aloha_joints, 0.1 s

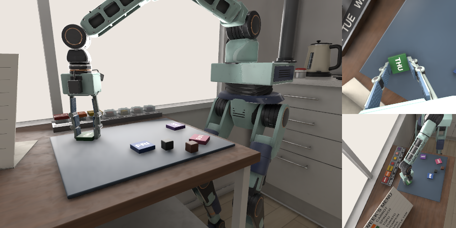R joints 0 69 -31 64 35 56 103, 639 -170 30, -1 0 -100, -69 72 1, 50. Torso joints 370. Base. Camera 868 475 235, -66 -72 -23, -74 68 0
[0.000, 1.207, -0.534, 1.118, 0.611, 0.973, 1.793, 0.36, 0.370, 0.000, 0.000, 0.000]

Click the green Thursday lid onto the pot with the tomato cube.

[0.000, 1.207, -0.534, 1.118, 0.611, 0.973, 1.793, 0.29, 0.370, 0.000, 0.000, 0.000]
